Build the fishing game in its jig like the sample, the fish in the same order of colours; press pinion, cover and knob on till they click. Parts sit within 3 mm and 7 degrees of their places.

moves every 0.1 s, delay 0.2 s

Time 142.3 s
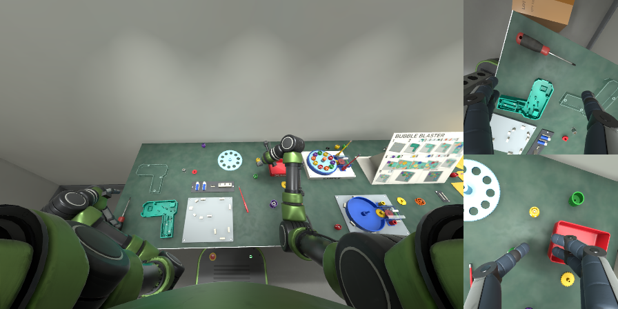C554 R540673365500596529593489534034t500473645i512525646m488525646e555646276 L380657296500600501465499594126t500575645i512426647m488426647e445652242 E500554

R438500527484497497500
R438500526487499496500
R440501525491501497500
R442501523495504499500
R450501520498505500500
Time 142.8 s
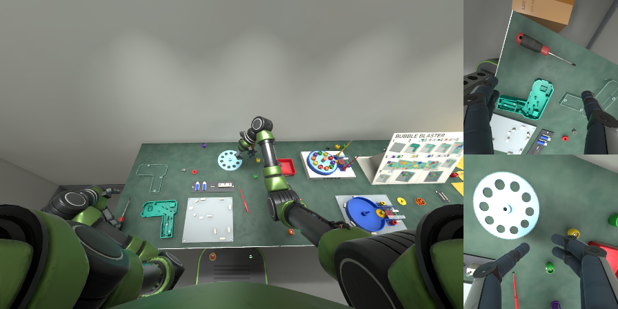C554 R513674377504600505592494539034t500473645i512525646m488525646e543632299 L380657295500600501465499594126t500575645i512426647m488426647e446652241 E500554

R461500515500505501500
R475500510
hold
R497499501
hold
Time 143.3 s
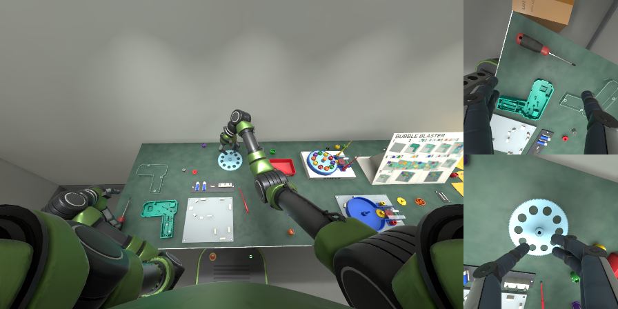C554 R494675384505600501594495534034t500473645i512525646m488525646e535623307 L380657295500600501465499594126t500575645i512426647m488426647e446652241 E500554

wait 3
R502500499
hold
hold
R502499499
hold
